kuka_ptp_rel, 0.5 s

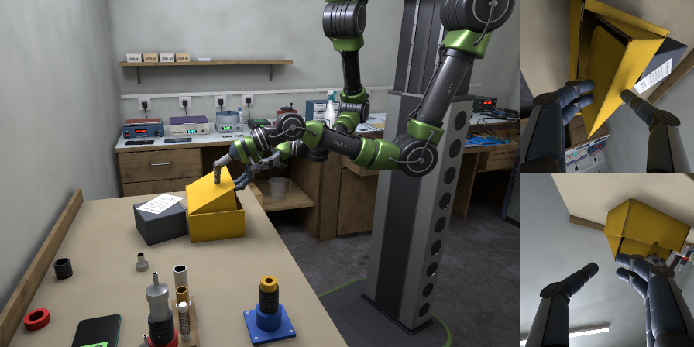R joints -25 -34 116 -97 -64 -11, 442 -225 133, 98 -1 -20, -6 95 -32, 24, tips 0 -21 146, 12 20 147, -12 20 146. L joints -29 9 100 -10 -43 -149, 602 -84 131, 36 -40 -85, 91 -7 41, 38, tips 0 28 146, 12 -26 146, -12 -27 146. Torso joints 652. Base. Camera 980 751 485, -47 -81 -34, -86 50 0

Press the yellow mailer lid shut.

R: GRIP(24.5)
L: PTP_REL {A1 0.97, A2 3.41, A3 -2.19, A4 4.89, A5 -11.70, A6 -2.70}
L: GRIP(24.3)
L: SET_middle({middle_x 0.0, middle_y 1.0, middle_z 0.2})
